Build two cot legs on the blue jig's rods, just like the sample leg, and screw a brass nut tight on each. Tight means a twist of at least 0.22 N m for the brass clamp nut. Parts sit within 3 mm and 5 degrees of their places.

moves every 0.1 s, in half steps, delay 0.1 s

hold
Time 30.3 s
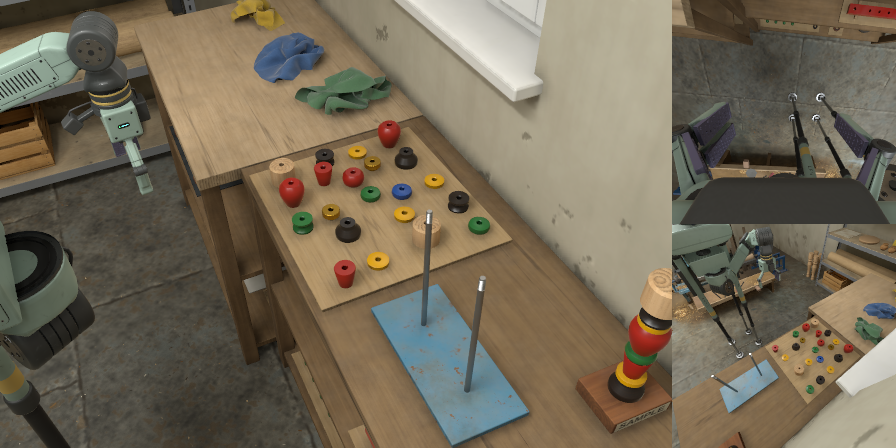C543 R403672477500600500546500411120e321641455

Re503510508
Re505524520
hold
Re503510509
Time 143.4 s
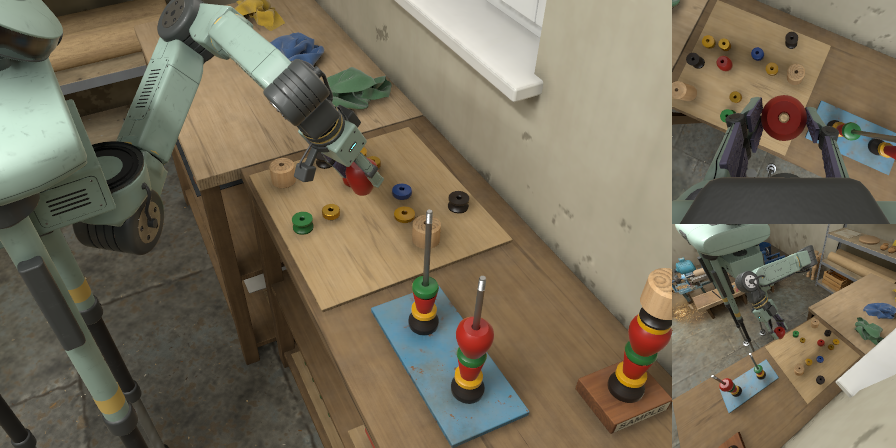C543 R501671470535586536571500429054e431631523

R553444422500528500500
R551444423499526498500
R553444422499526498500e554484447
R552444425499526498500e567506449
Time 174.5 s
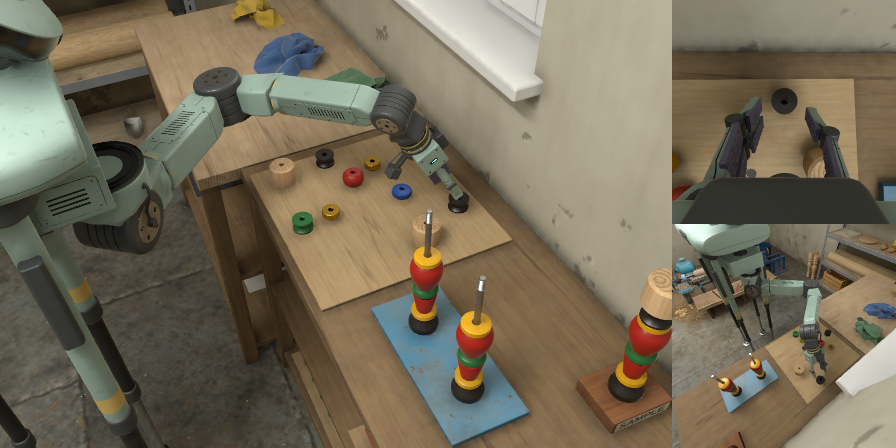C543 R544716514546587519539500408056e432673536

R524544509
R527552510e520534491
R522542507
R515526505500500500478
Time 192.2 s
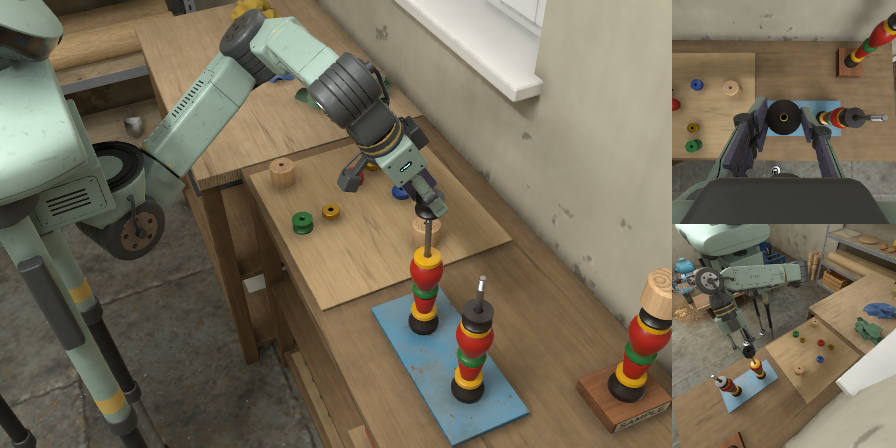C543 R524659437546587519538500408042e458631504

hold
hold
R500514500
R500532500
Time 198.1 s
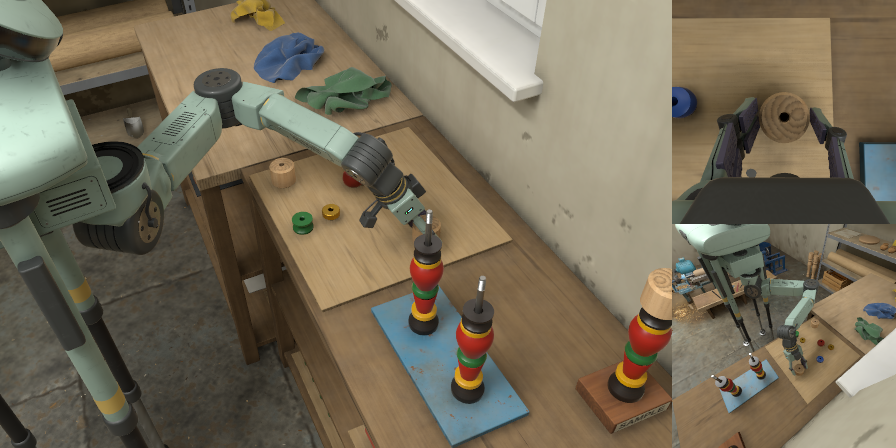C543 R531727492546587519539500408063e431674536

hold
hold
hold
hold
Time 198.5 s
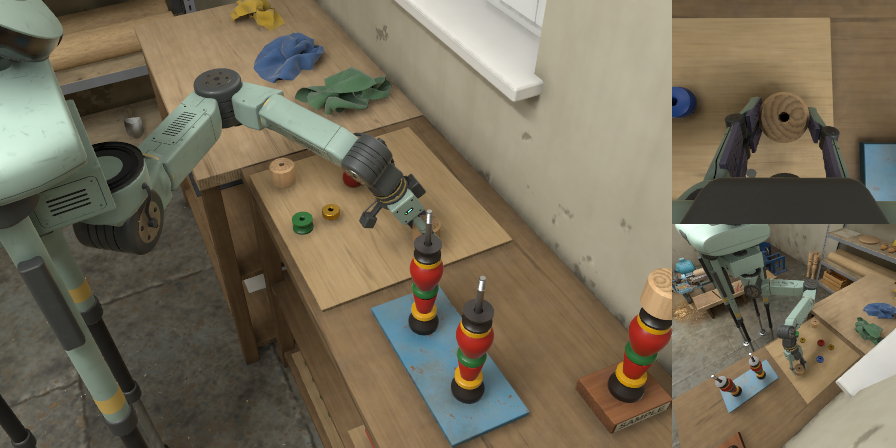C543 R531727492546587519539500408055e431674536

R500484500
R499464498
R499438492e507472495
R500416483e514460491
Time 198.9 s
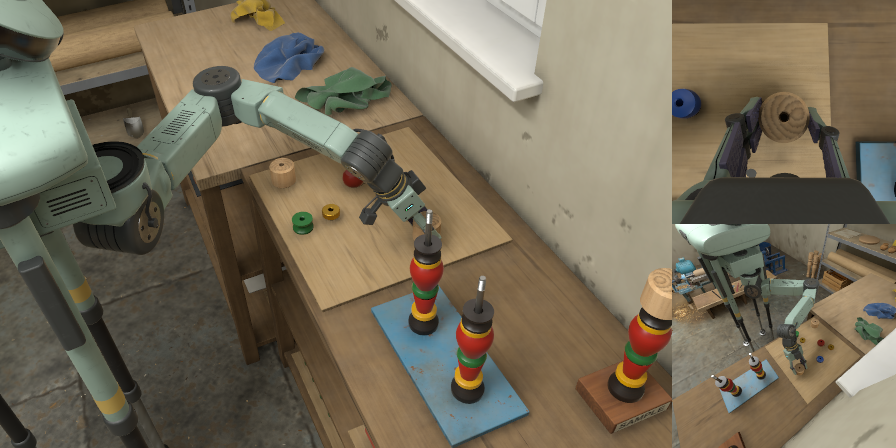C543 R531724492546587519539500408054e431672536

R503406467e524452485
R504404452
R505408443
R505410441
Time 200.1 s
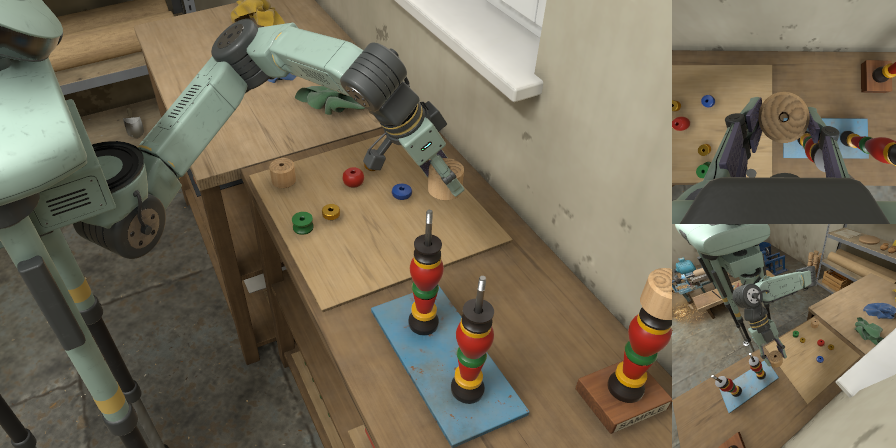C543 R533666460546587519539500408054e452639516

R505434418
R507446411
R507460406
R507470398e549490417
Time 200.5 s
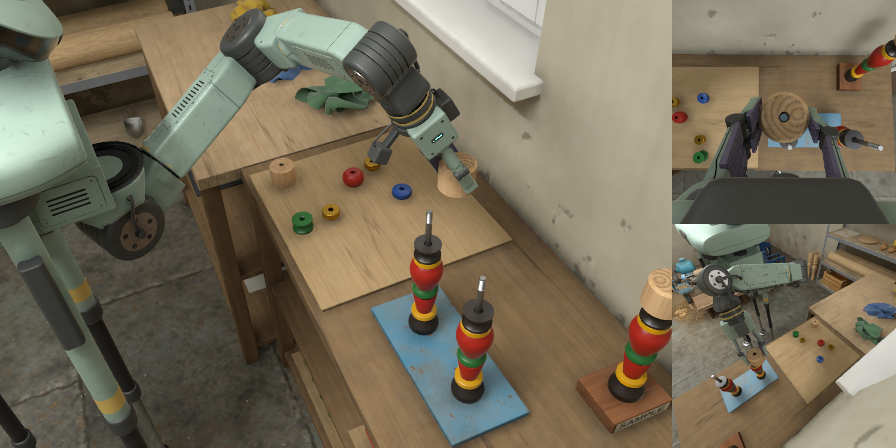C543 R535650440546587519539500408054e462627497

R506482396e555508415
R509494393e547504411
R509498397e533494412
R506498403e524492417
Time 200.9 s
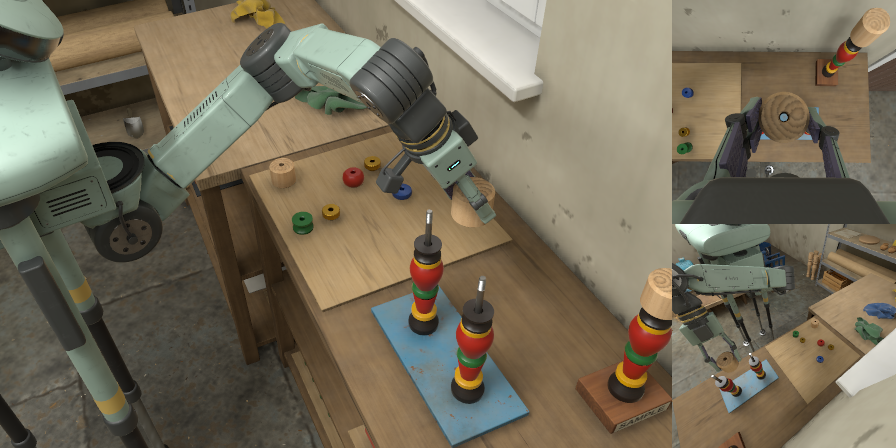C543 R537647420545587519539500408054e470628483

R505500428
R502500453
R502500480
hold
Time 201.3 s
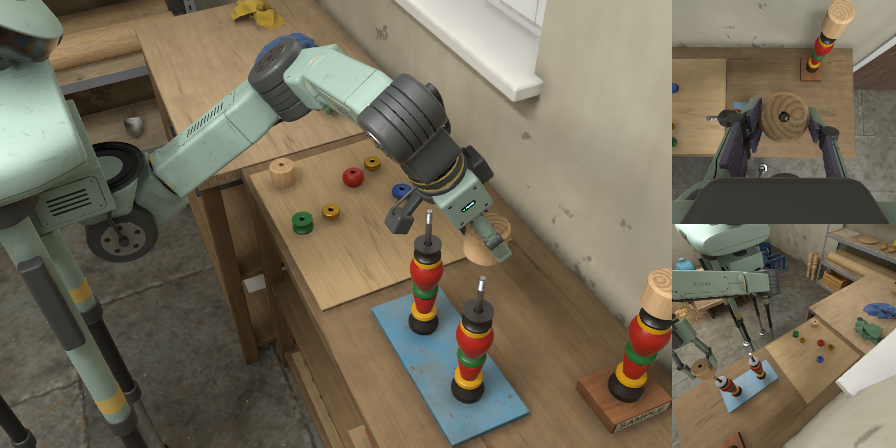C543 R538647404546587519539500408054e474626468

R500500500
hold
hold
hold
hold
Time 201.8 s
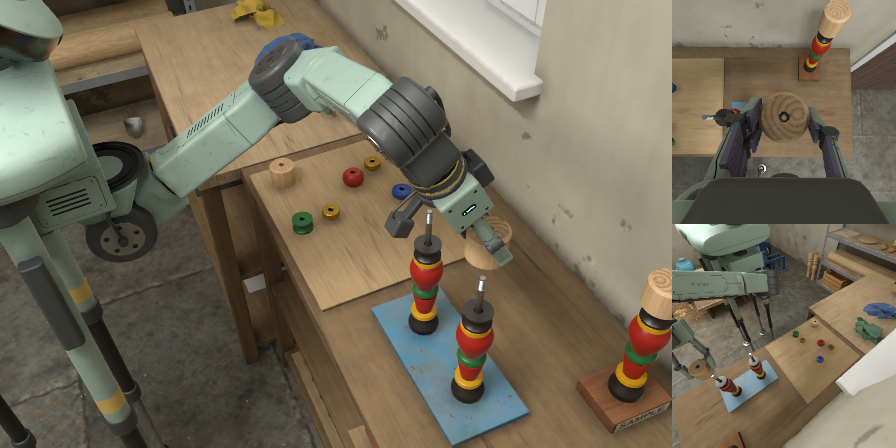C543 R539647403546587519538500408054e475626468

R500510500
R500522500
R500536500
R500544500
R500538500
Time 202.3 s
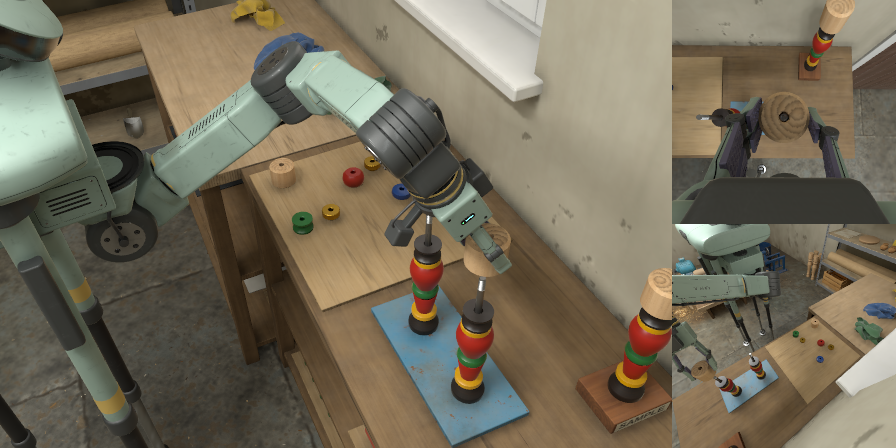C543 R539652403546587519538500408054e475628469

R500526500
R499516498
R500512500
hold
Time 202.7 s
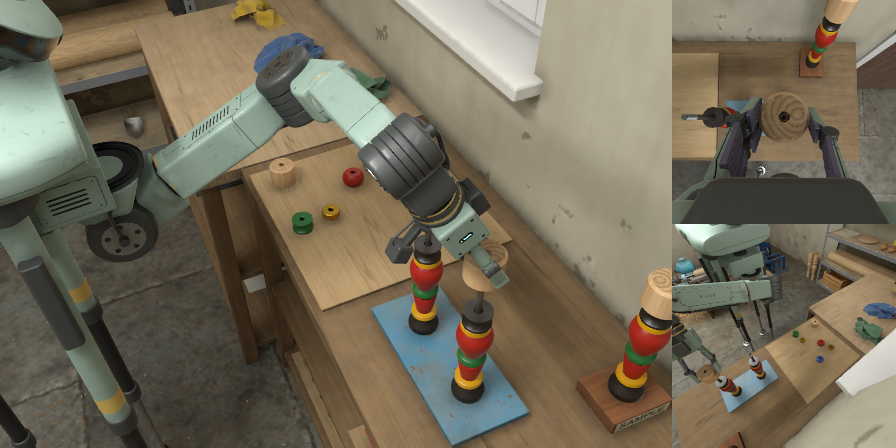C543 R539658403546587519539500408054e476630471

hold
hold
hold
R500510500
R500522500
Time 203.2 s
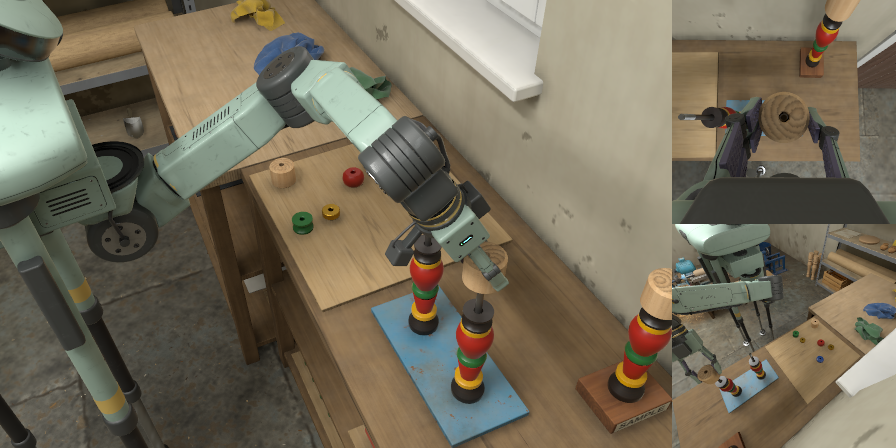C543 R539659403546587519538500408054e477631471

R500542500
R500556500
R500556500
R500544500
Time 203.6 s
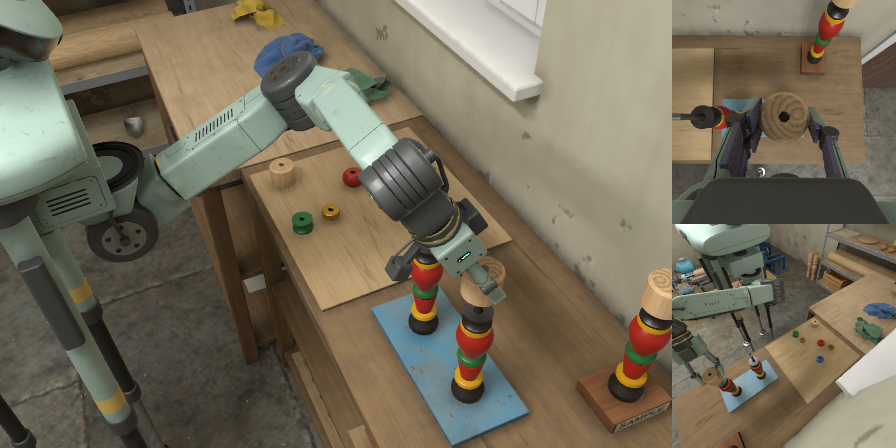C543 R539667403546587519538500408054e478634473

R498528501
R498518501e507514502
R500508500
hold
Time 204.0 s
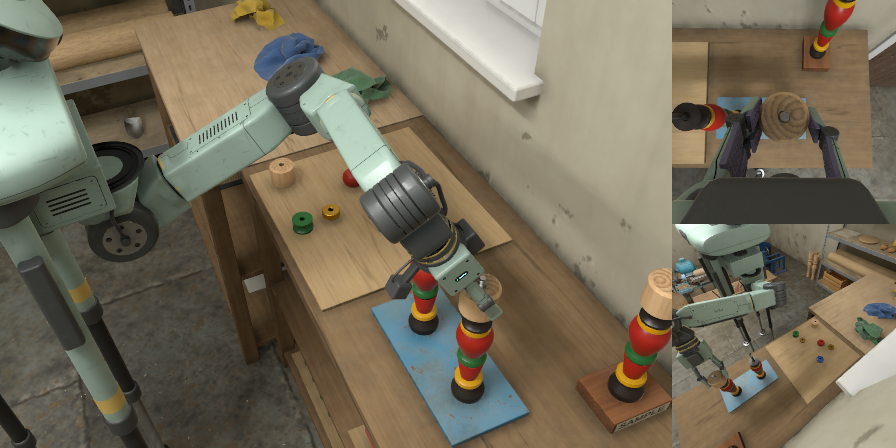C543 R539675403546587519539500408054e479638475

hold
R500500500500500500514
hold
hold
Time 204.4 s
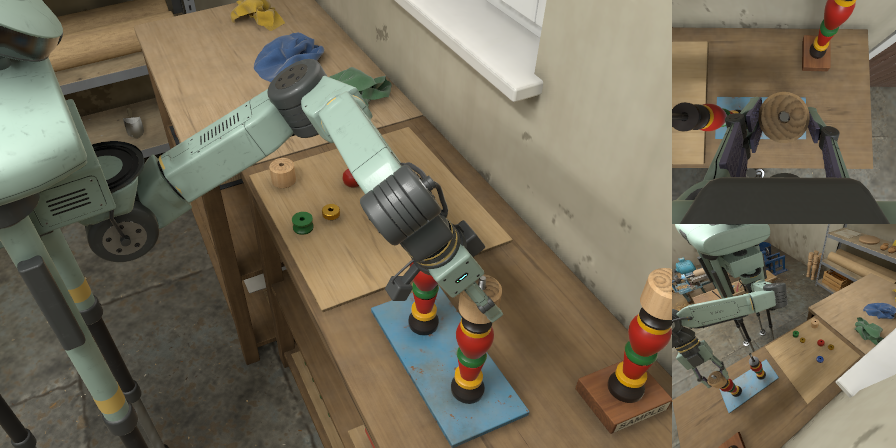C543 R539675403546587519539500408059e479638475

hold
hold
hold
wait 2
R488488496
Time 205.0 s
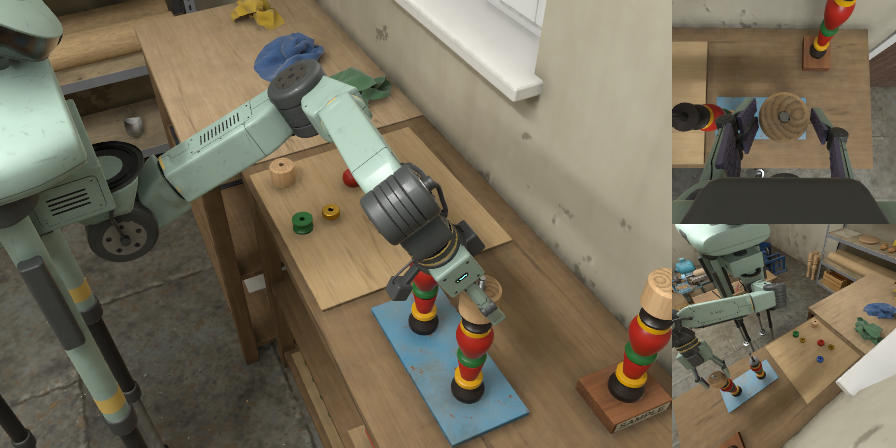C543 R539675403546587519539500408069e479638475

R473476490
R457460485
R444452490500498500500
R443468520500494500500
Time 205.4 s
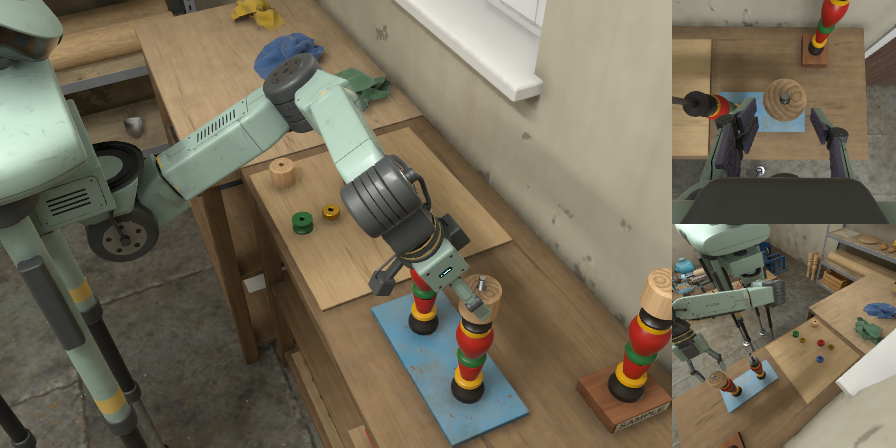C543 R530667401546587519539500408069e477633474

R449488554500488500500
R453502582501484502500
R451508596501482502500e470506578
R446512601501480502500
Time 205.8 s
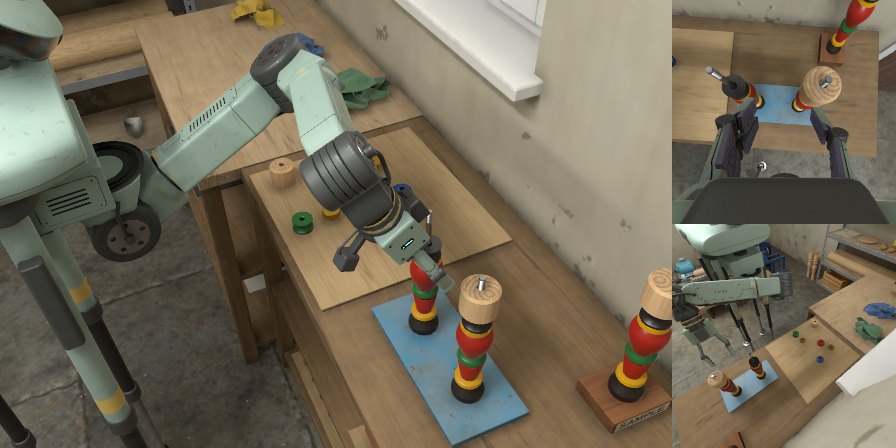C543 R520666413545586523546500411069e473631483

R448512601501480502500
R448510599501482502500
R446510601501482502500
R448512601501480502500
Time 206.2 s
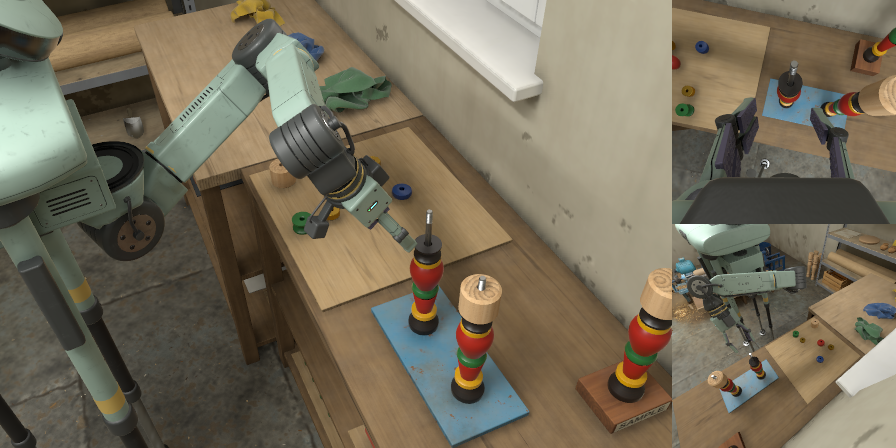C543 R507668436541586529559499419069e460634504

R447514603501480502500e420496575
R446518601501480502500e413498573
R446520599501480502500e414508568
R450524598501482502500e401502562
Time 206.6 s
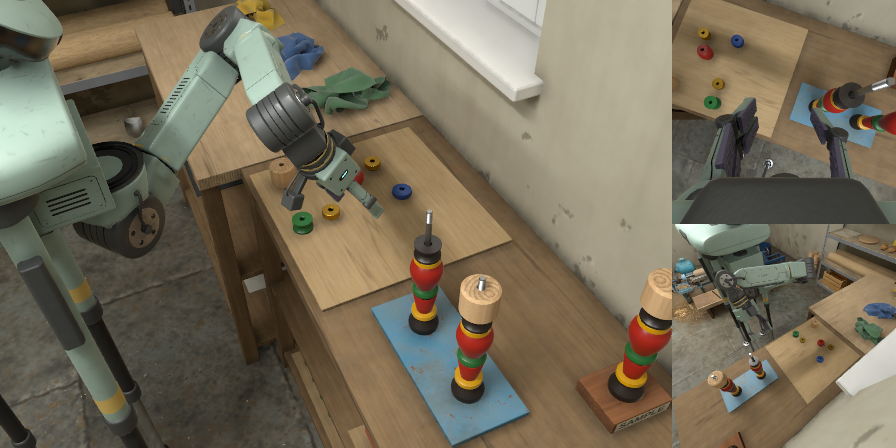C543 R496671455537586534568499427069e447634516

R451528596501482502500e397506557
R449532596501482502500e398522555
R448536594501482502500e388516543
R450540594501482502500e385518536
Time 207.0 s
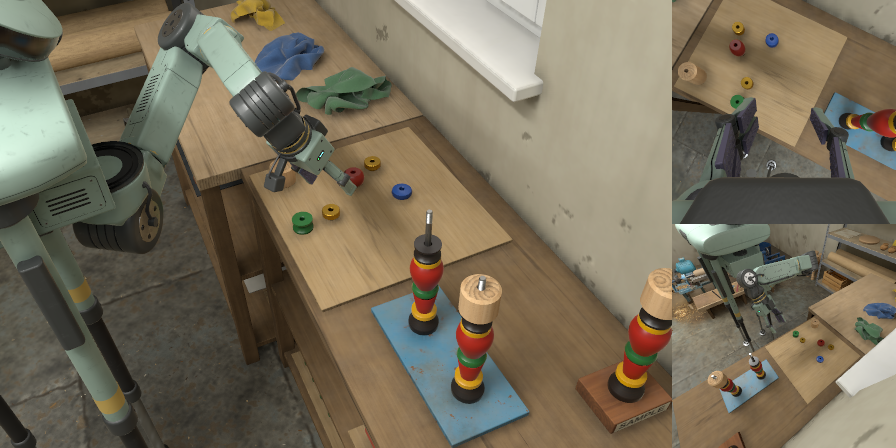C543 R484679478532587539578499438069e419638531

R451540591501482502500e392530531
R453544589500482500500e386522519
R453546589500484500500e384524509
R451548589501484502500e387532505
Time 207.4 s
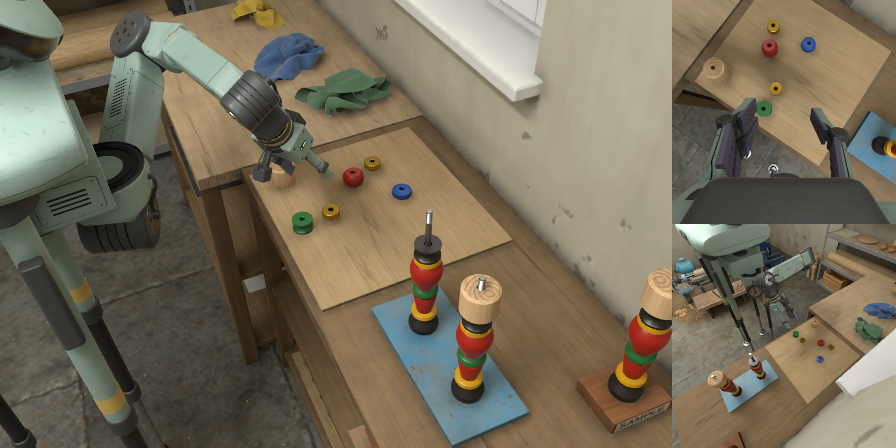C543 R474687495527587542585499447069e400642535

R452546587500484500500e388518488
R453546589500482500500e392518483
R452544587500484500500
R453548589500484500500
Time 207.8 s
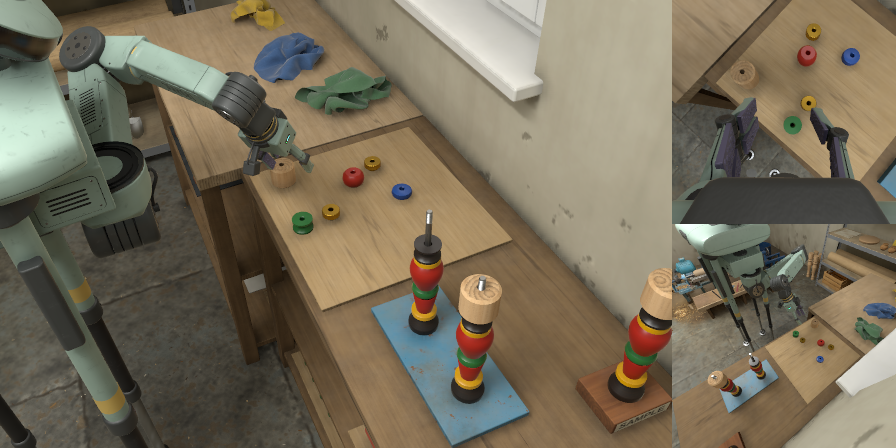C543 R462699516521587545591500459069e370650533

R454550588502484499500
R459554584503484501500
R469556574503488501500
R485550554500492500500
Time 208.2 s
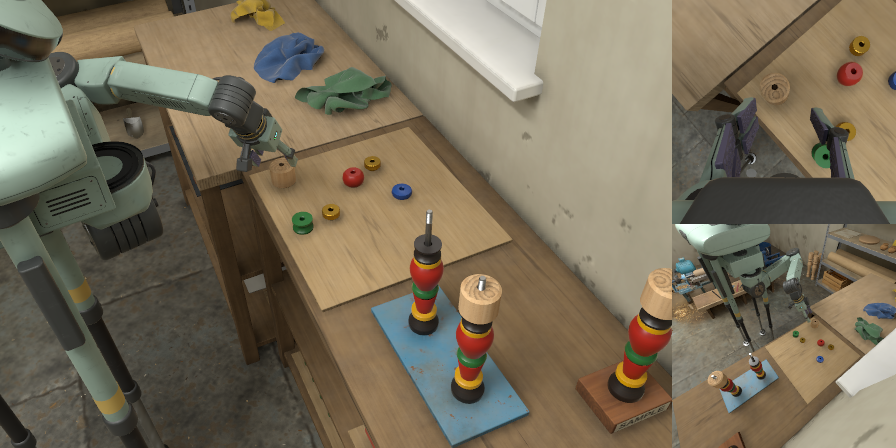C543 R454709532516587547595500468069e359658529

R498536530
R503520514
hold
hold
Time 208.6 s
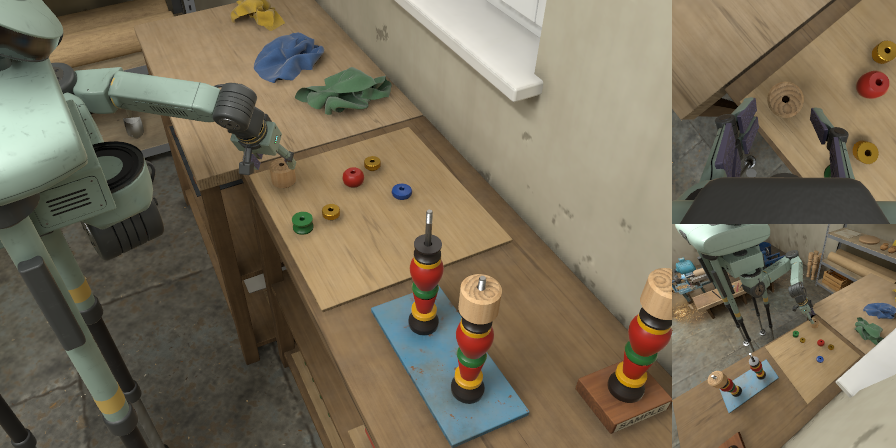C543 R453715538515587547595500470069e355662528

hold
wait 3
R505512507
R507528514
R510542522
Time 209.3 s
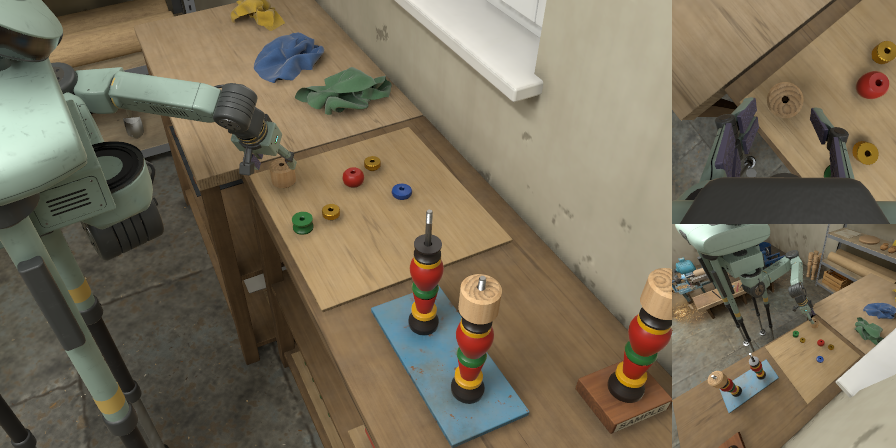C543 R453716538515587547595500470069e355663528

R511550526
R508540523
R505524513502500499477
R502512506e501514502
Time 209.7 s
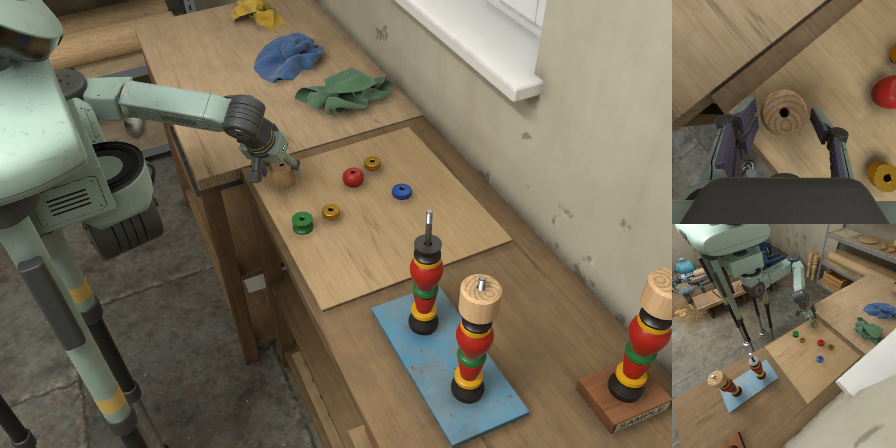C543 R455725543515587547595500470069e357667530

hold
hold
hold
R500500500
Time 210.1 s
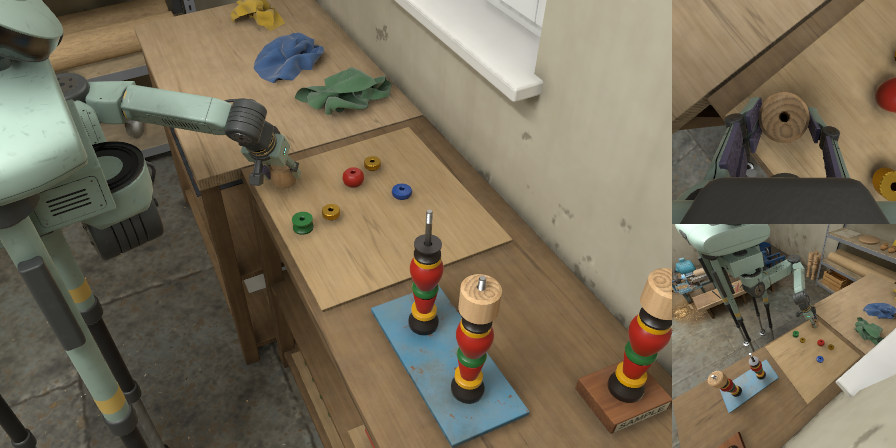C543 R455727544515586548596500470055e357669530

hold
hold
R500484500
R501462497500502500500
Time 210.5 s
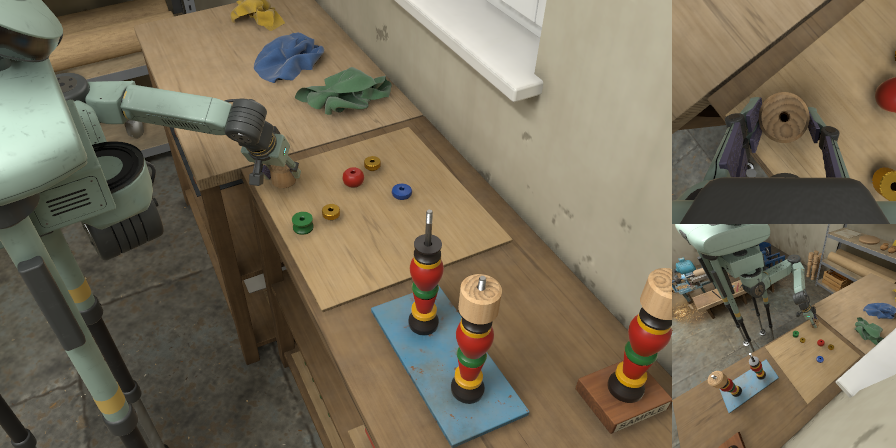C543 R455727544515586548596500470055e357669530

R510434486500504500500
R520418467498508501500
R535422443500514500500
R546436425500518500500e557468518
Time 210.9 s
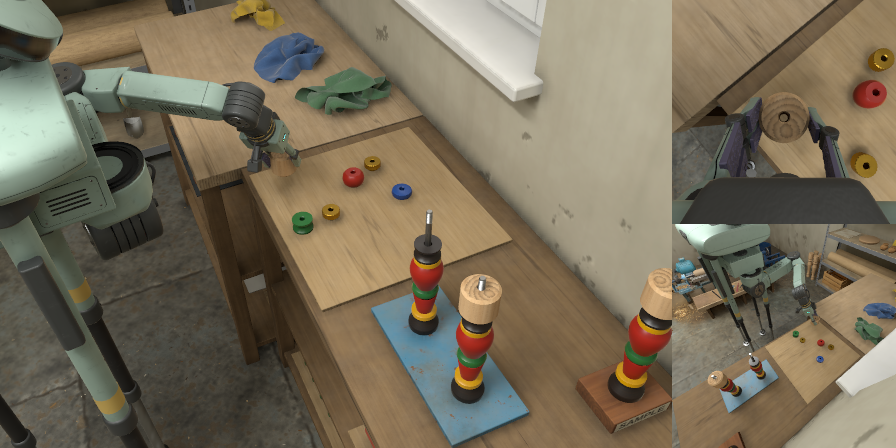C543 R458712539517587547594500466054e361659531

R552446418500518500500
R556446413500520500500
R554448413500520500500
R554448413500520500500
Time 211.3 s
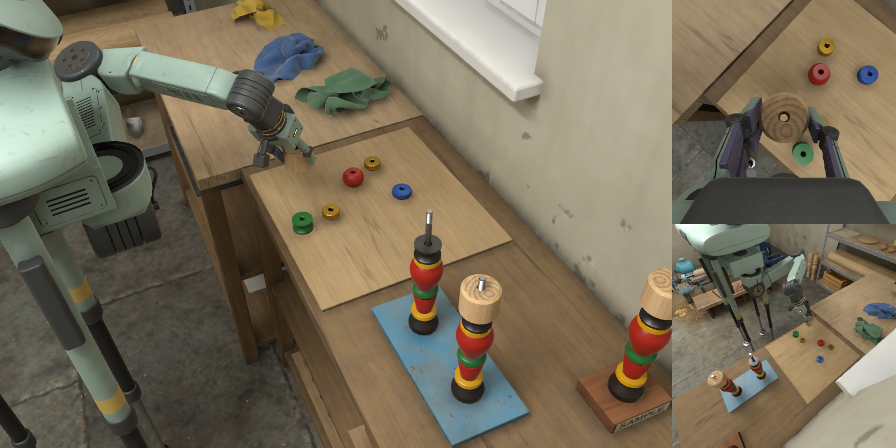C543 R470700522523586545588500453054e376651535

R554446413498520501500
R553446416498520501500
R553448416499522498500
R553448416499520498500
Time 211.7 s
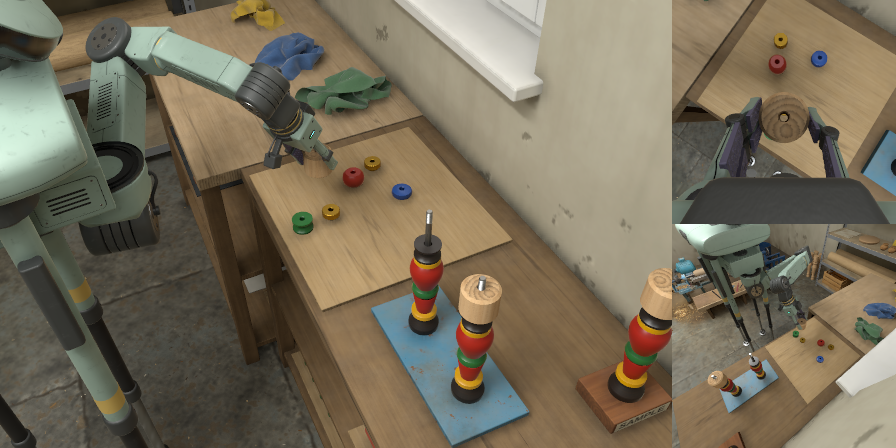C543 R481689503529587540581500441054e395641535

R555446415500520500500
R554446413500520500500
R554446413499522498500e596484477
R553446414499522498500e602500477
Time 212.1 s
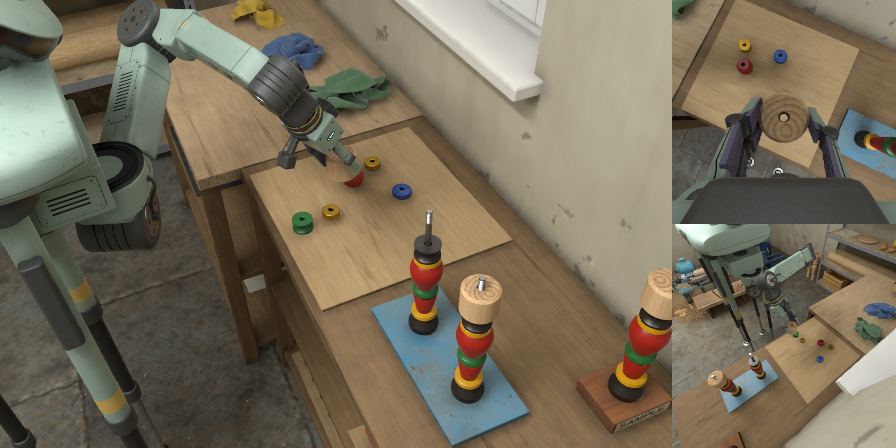C543 R493677485535587536571501430054e415633530

R553448416500520500500e594488467
R554446413500520500500
R553446414499520498500e581482453
R553446414499520498500e589496452
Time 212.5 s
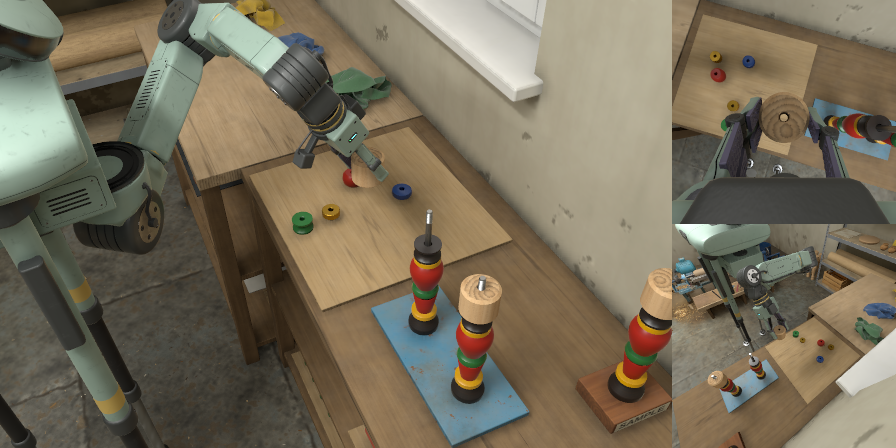C543 R505665467540587530559500420054e434630521

R551450416499520498500e576490446
R553448416499520498500e561476438
R551446416499520498500e558478435
R547452422499518498500e566500441
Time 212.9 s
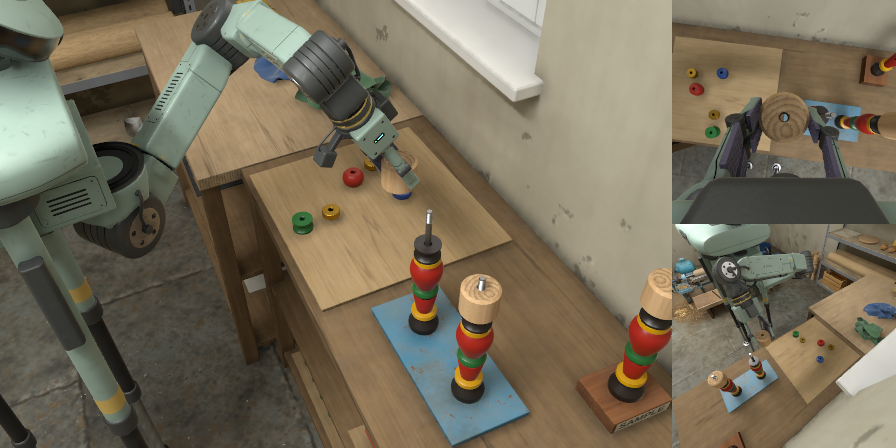C543 R515656451543587524549500413054e447627512

R536464441499514498500e554508454
R525478462499510498500
R509488484
hold
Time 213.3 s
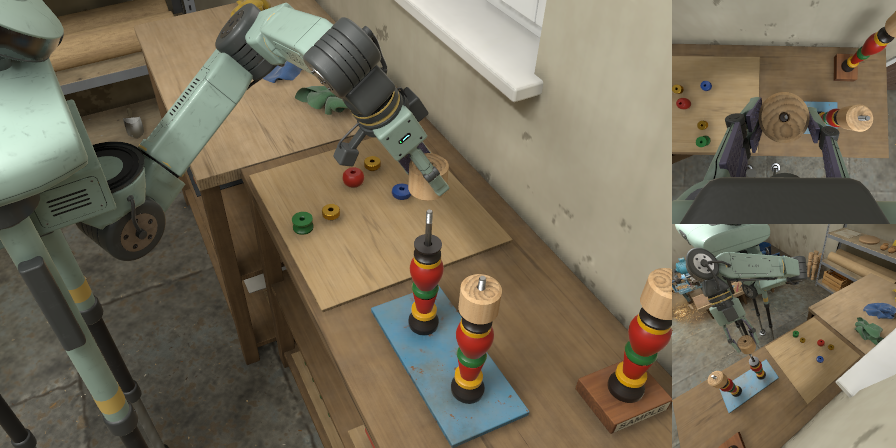C543 R524648438546587519539500408054e457627502

hold
hold
hold
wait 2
R502510499
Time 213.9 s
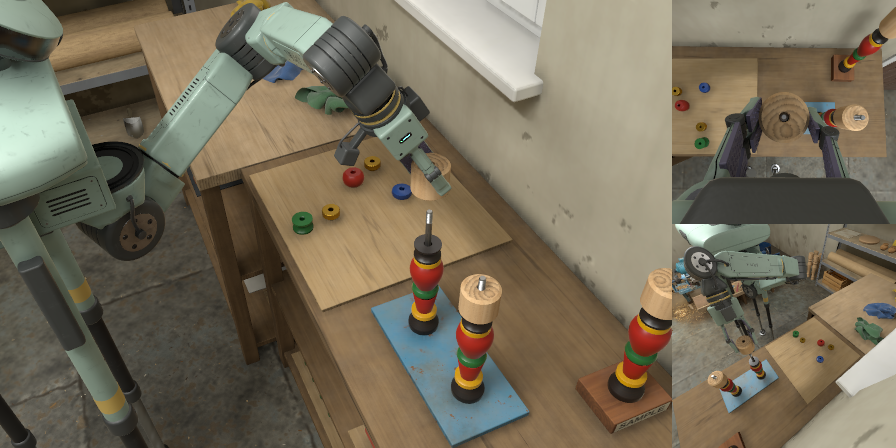C543 R524647438546587519539499408054e457627501

R502522499
R503536501502500499500
R501544502
R500538500
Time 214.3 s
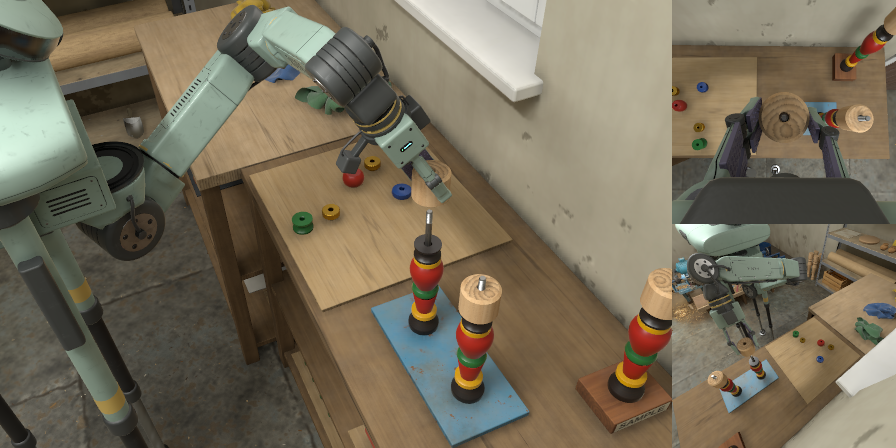C543 R524652438546586519539500408054e458628502

R500528500
R500516500
R500510500
R500506500
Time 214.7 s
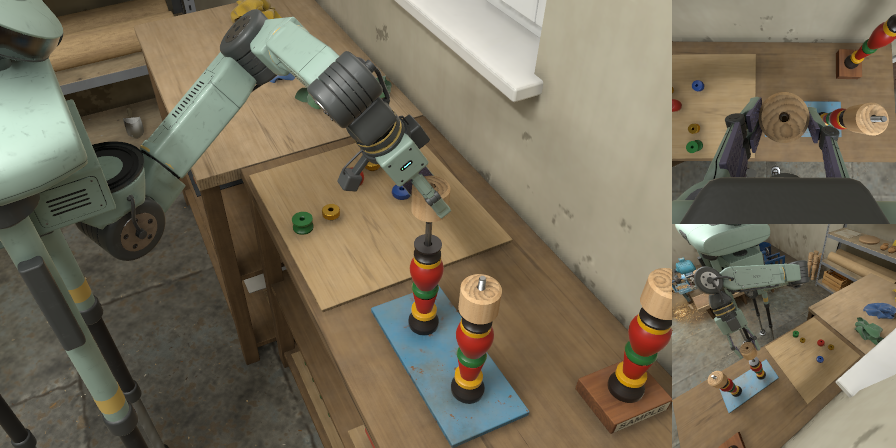C543 R524658438547586520539500408054e458631504

hold
hold
hold
R500508500
R500522500
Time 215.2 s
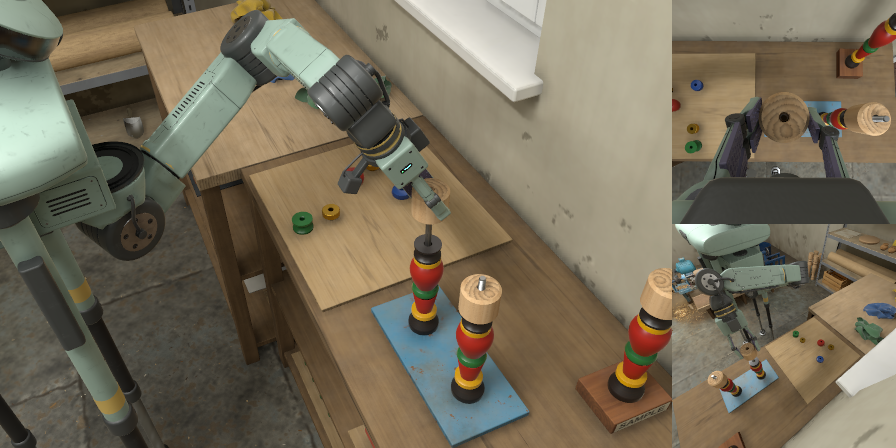C543 R524659438547586520539500408054e459631504

R500542500
R500556500
R500554500
R500544500e508524510
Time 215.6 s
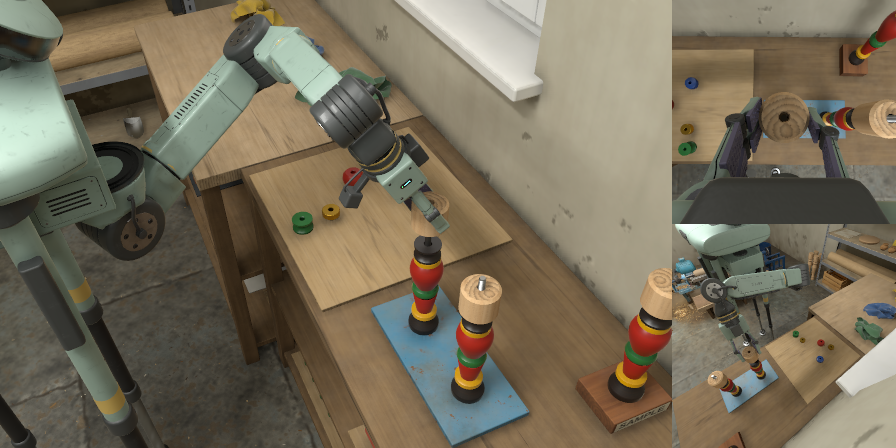C543 R524669438547586520539500408054e459635506

R500528500
R500518500
R500510500
hold
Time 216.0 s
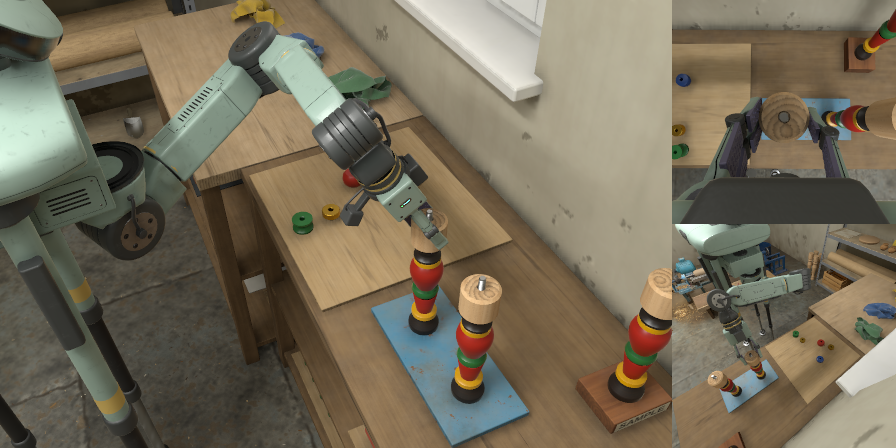C543 R524674438547586520539500408054e460637507

hold
R500500500500500500514
hold
hold
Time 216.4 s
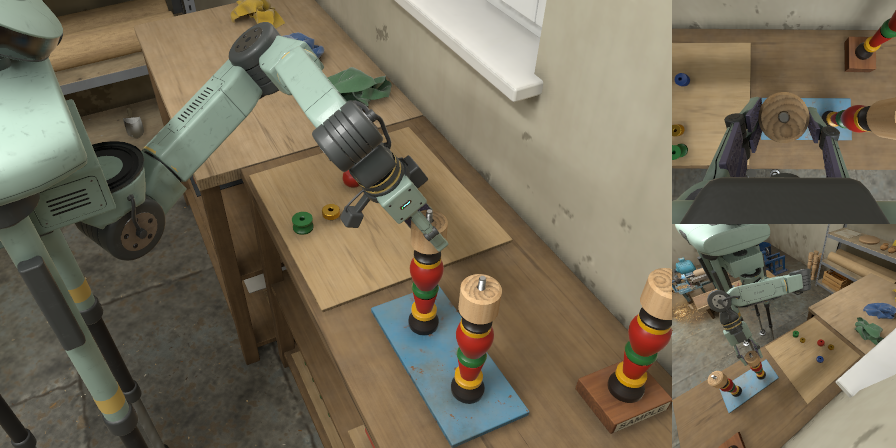C543 R524675438547586520539500408060e460638507

hold
hold
hold
R485492495
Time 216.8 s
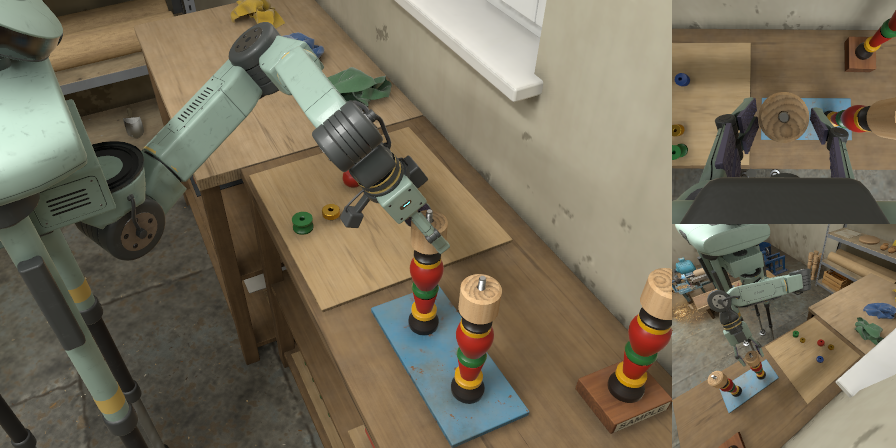C543 R524675438547586520539500408069e460638507

R466484488
R442474480500498500500
R427472479499494503481
R432482494499484504500
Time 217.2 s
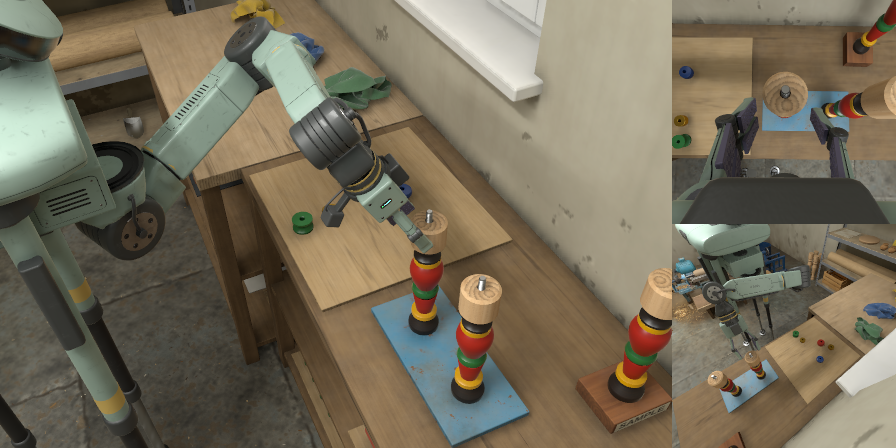C543 R515671434547586520540500408069e459635507

R452498515498474505500
R472510529496466508500
R482518538496462508500
R487520543496462508500
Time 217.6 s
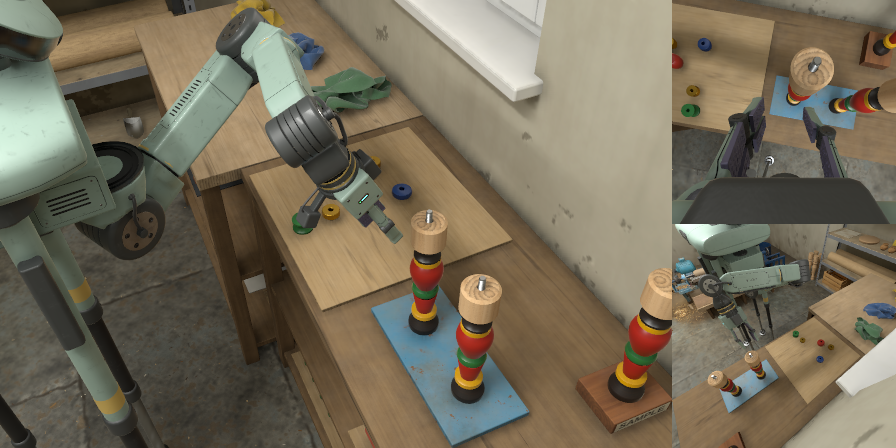C543 R506671438538588527557500418050e456631507

R487520543496464506500
R487520543494462506500e491510516
R489522540494462506500
R489522542496462506500
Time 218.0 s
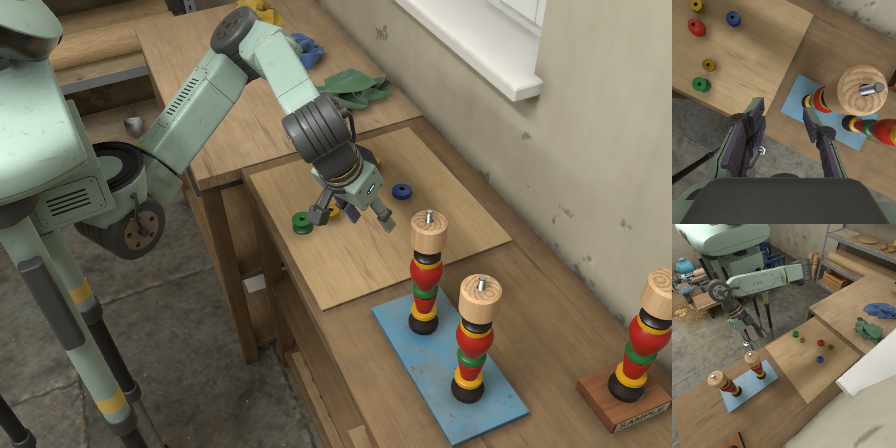C543 R503676448524591532580500440050e453632511

R487520543495462504500
R487520541492462503500
R489520540493464505500
R489520540495462504500
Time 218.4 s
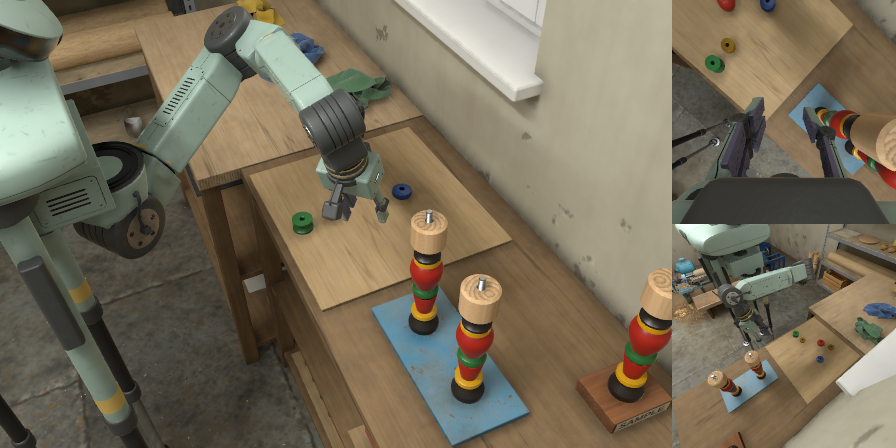C543 R500680457513594533594500465050e449634515

R487520541494462502500
R487520541492462501500
R489520540492464501500
R489520540492464501500
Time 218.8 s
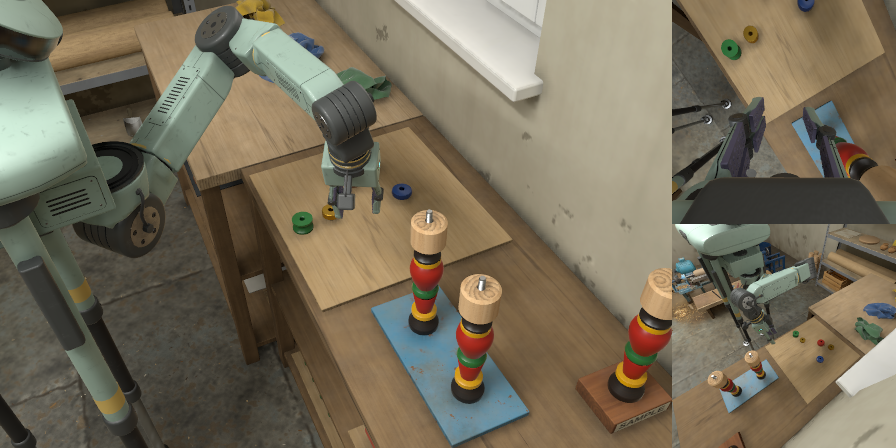C543 R497684464504595531599500489050e445635519

R489520540494464500500
R489520540494462500500
R489522540494462500500
R487522541493462498500
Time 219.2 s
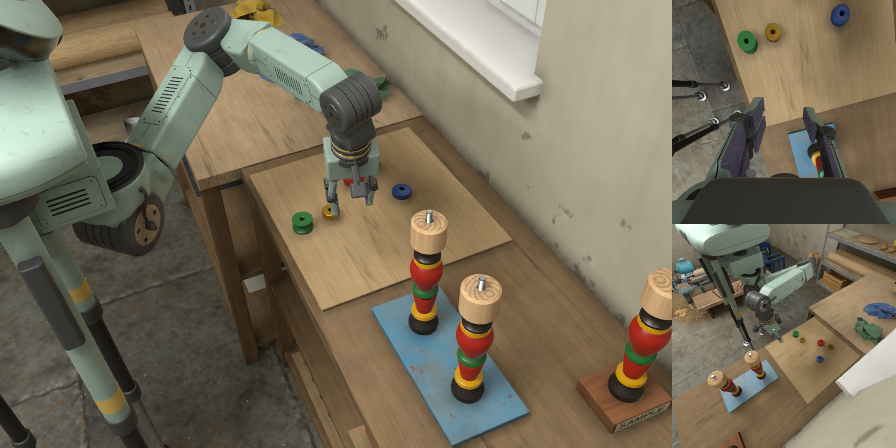C543 R494689474495597525598500520050e436638525

R489520540493462498500
R489520540493462498500
R489520540493464498500
R489520540492464496500
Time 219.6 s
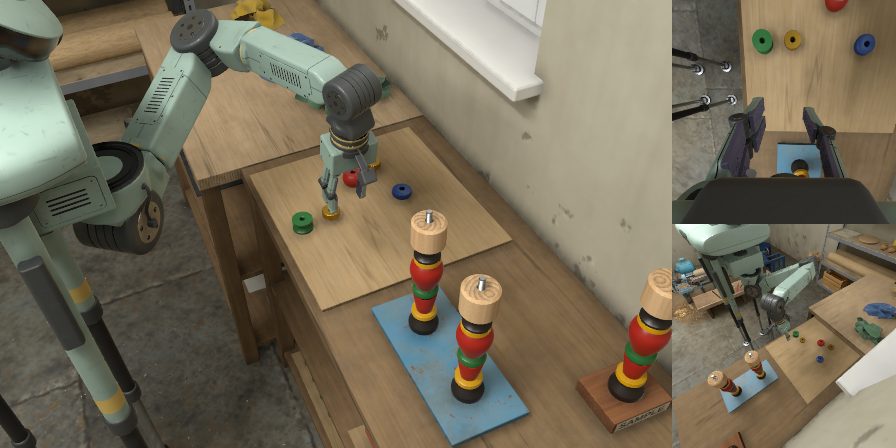C543 R492693482491598518590500544050e430640529

R489520540494462496500
R489520540494462496500
R490520539494464496500
R489520540496464495500
